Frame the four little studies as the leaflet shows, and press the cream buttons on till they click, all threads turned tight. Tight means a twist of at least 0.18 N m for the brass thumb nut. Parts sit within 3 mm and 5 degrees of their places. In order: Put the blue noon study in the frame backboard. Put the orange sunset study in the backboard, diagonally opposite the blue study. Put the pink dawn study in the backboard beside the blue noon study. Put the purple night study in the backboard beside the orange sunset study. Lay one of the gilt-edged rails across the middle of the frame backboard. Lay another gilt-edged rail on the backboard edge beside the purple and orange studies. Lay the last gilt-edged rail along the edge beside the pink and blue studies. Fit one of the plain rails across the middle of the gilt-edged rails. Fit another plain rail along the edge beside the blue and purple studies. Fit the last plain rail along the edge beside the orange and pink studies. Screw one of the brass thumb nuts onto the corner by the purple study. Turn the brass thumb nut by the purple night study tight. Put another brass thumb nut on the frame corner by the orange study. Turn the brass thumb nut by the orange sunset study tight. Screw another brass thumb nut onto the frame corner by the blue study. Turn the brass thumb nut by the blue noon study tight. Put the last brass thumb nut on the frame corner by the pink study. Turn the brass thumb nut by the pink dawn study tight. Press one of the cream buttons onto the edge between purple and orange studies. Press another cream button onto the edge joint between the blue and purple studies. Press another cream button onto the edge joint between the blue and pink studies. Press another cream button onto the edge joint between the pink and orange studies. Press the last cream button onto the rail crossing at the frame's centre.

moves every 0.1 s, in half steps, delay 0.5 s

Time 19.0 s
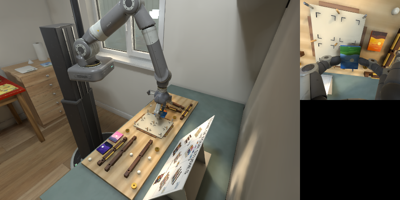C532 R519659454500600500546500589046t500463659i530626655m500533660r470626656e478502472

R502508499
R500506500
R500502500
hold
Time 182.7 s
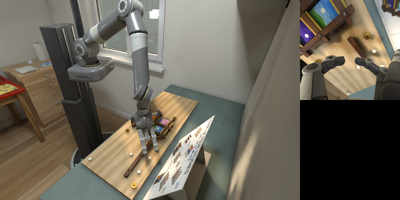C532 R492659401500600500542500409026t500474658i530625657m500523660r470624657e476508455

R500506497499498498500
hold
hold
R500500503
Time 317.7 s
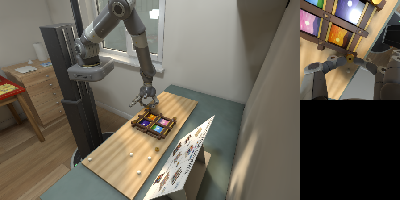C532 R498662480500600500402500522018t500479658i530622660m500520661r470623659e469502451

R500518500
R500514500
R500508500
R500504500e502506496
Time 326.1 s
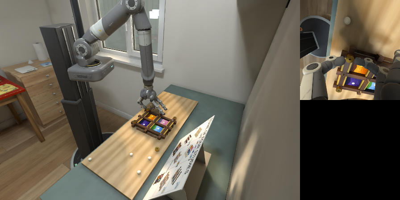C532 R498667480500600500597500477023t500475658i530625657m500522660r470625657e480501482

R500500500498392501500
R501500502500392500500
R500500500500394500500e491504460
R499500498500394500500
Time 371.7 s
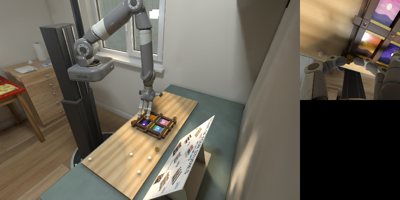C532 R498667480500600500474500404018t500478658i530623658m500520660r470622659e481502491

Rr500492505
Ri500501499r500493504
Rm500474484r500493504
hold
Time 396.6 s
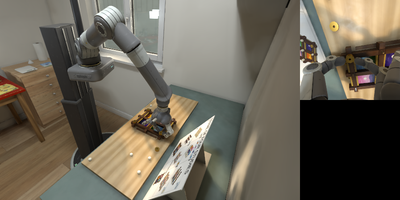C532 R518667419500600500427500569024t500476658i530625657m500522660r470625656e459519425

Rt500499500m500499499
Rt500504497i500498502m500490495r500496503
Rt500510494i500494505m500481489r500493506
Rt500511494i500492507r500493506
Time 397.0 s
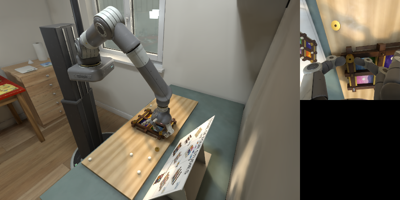C532 R518667419500600500426500567020t500477658i530625657m500520660r470625656e459519425

Rt500512493i500492506m500480489r500492506
Ri500492506m500479489r500492506
Rt500513493i500493505m500478488r500492506
Ri500492505r500492505
Rt500514492i500508494m500477487r500509493
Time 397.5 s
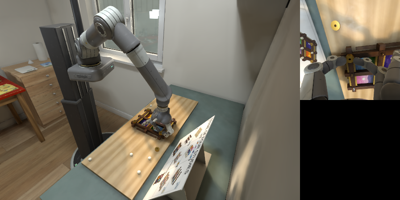C532 R518667419500600500426500568018t500478658i530621660m500519660r470620660e459519425

Ri500513490r500514490
Rr500513490
Ri500507493r500508493
Ri500505496
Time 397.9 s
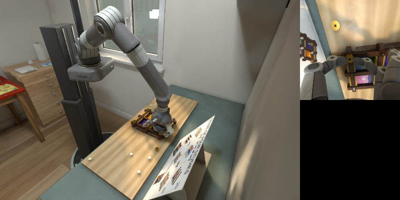C532 R518667419500600500426500568018t500478658i530612667m500519660r470611668e459519425

hold
hold
hold
hold
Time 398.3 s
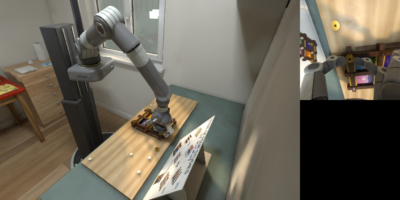C532 R518667419500600500426500568018t500478658i530622659m500519660r470622659e459519425

hold
R502500499500528500500
R502500499500560500500
R500500500500584500500
R500500500500600500500
R500500500500608500500
R500500500500608500500
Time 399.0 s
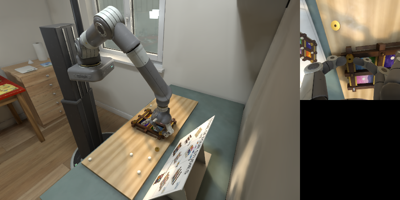C532 R518667419500600500426500568018t500478658i530626655m500519660r470626656e459519425

R500500500500608500500
R500500500500608500500
R500500500500608500500
R500500500500608500500
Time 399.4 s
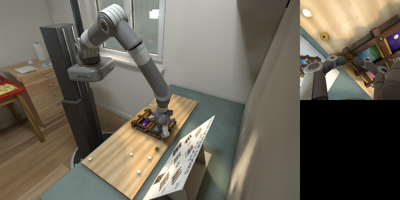C532 R518667419500600500477500597018t500478658i530626655m500519661r470626656e462517429

R500500500500608500500
R500500500500608500500
R500500500500608500500
R500500500500608500500
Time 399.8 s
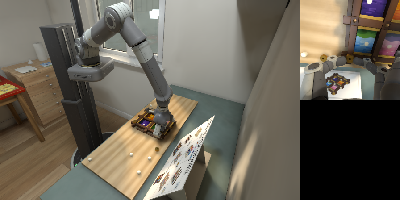C532 R518667419500600500557500582018t500478658i530626655m500519661r470626656e468514436

R498500501500608500500
R498500501500608500500
R498500501498606501500
R501500502498608501500
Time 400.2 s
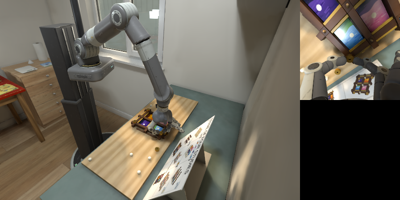C532 R518667419500600500599500512018t500478658i530626655m500519661r470626656e473513444

R501500502500608500500
R501500502500606500500
R498500501498606501500
R498500501498608501500
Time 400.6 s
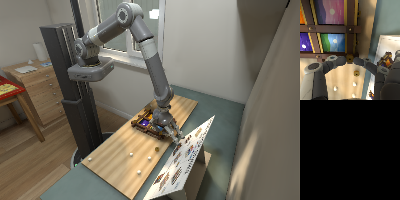C532 R518667419500600501575500434017t500478658i530626655m500519661r470626656e478514451

R501500502499608498500
R500500500500608500500
R500500500500608500500
R501500502498608501500
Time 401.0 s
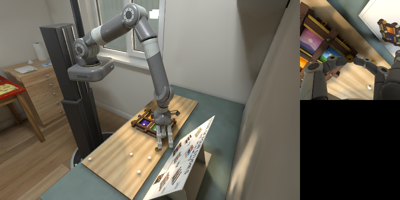C532 R518667419500600501502501400017t500478658i530626655m500519661r470626656e483515460

R500500500498606501500
R500502500500608500500
R500500500500608500500
R500500500500608500500
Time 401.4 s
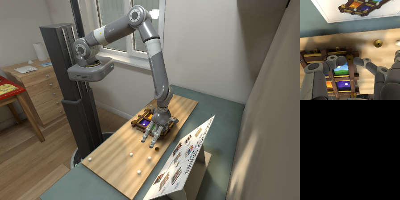C532 R518667419500600501427501432017t500478659i530626655m500519661r470626656e488519470

R500502500498608501500
R499500498500604500500
R499500498500590500500
R499500498500570500500
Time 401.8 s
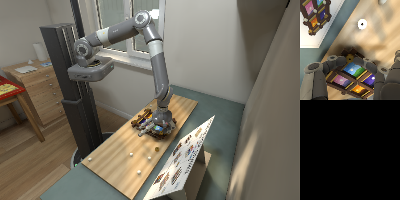C532 R518667419500600500400500508017t500478659i530626655m500519661r470626656e493525480

R499500498500538500500
R499500498501512502500
hold
hold
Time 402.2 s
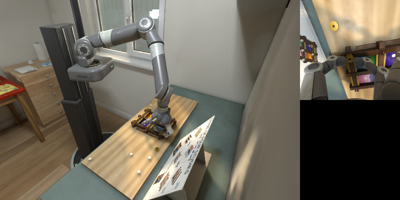C532 R518667419501600500438500578017t500478659i530626655m500519661r470626656e496532490

Rt500511494m500482491
Rt500504498m500494497
Rt500499500m500501500
Rt500498500m500502500
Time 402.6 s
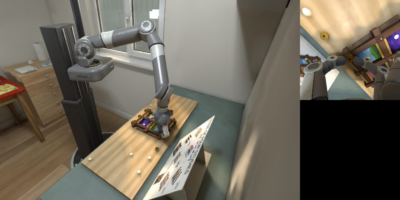C532 R518667419500600500467500594017t500478659i530626655m500519661r470626656e497536493

Rt500496500m500504500
hold
Rt500498500
Ri500499501r500499501
Rm500500499
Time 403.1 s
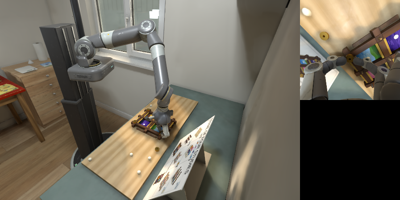C532 R518667419500600500467500594018t500478658i530626655m500519661r470626656e497536493

Rt500501500
R500500500500496500500
R500500500500472500500
R500500500499444498500
R500500500499418498500
R500500500500400500500
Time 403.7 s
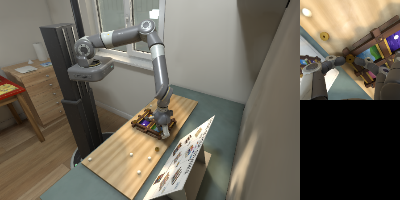C532 R518667419500600500467500594025t500475658i530626656m500523661r470625656e497536493

R500500500501392502500
R500500500500392500500
R500498500500392500500
R500498500500392500500
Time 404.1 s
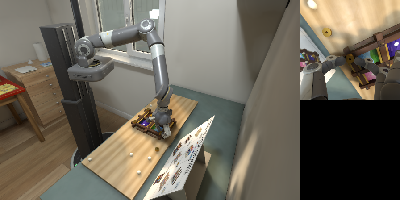C532 R518667419500600500447500585024t500476658i530625656m500522660r470625657e497533491

R500500500500392500500
R500500500500392500500
R500500500500392500500
R500498500500392500500
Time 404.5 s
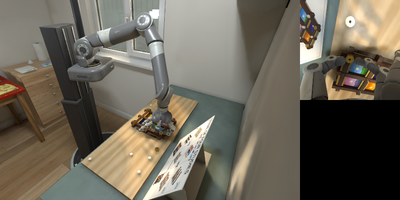C532 R518667419500600500402500521024t500476658i530625656m500522660r470625657e494526482

R498500501500392500500
R500500500501394502500
R500500500501392502500
R500498500502392499500
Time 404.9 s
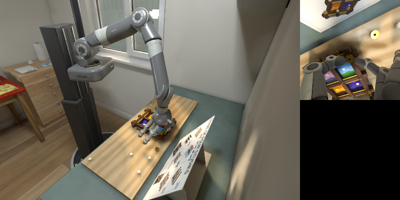C532 R518667419500600500419500441024t500476658i530625656m500522660r470625657e490520473

R499498498502394499500
R497500500500394500500
R500500500500392500500
R501500502500392500500
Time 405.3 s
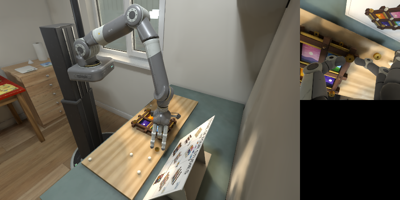C532 R518667419500600500489500401024t500476658i530625656m500522660r470625657e485516463

R500500500500394500500
R499500498500392500500
R500500500500392500500
R500500500500394500500
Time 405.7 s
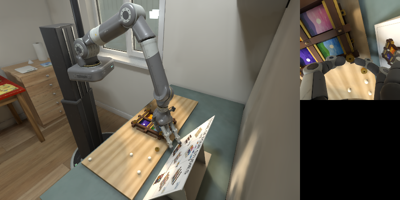C532 R518667419500600500566500425024t500476658i530625656m500522660r470625657e479514454

R498500501501392502500
R500500500501392502500
R499500498500394500500
R499500498500392500500
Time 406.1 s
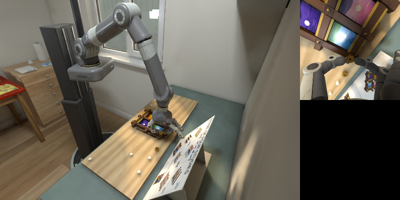C532 R518667419500600500600500499024t500476658i530625656m500522660r470625657e474513445

R498500501500392500500
R500500500500392500500
R500500500500394500500
R500500500500396500500
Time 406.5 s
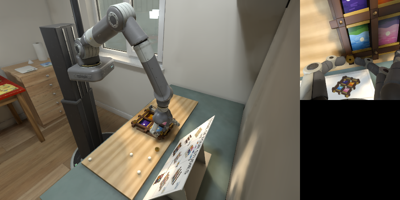C532 R518667419500600500568500574024t500476658i530625656m500522660r470625657e469514437

R500502500500410500500
R500502500502432499500
R500500500500462500500
hold
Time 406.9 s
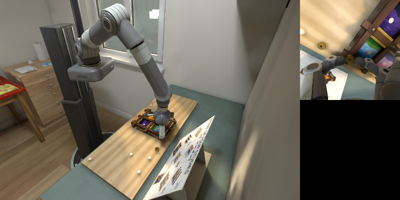C532 R518667419500600500491500600024t500476658i530625656m500522660r470625657e463516430

hold
hold
Rt500504500m500496500
Rt500505500m500495500
